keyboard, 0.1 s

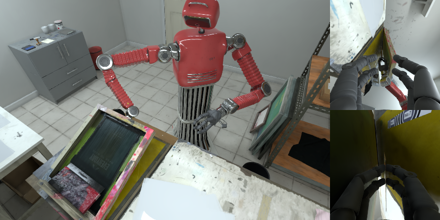R -336 859 618, -44 40 -81, 22 92 34, 0, tips 18 -4 146, 18 7 147, -18 6 146, -18 -5 146. L 143 766 670, -85 19 -49, -10 -97 -21, 34, tips 18 26 147, 18 -25 146, -18 -25 147, -18 25 147. Camera 946, -3 68 73, 100 5 0

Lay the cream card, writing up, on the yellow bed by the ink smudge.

R> a9 f5 i1 e1
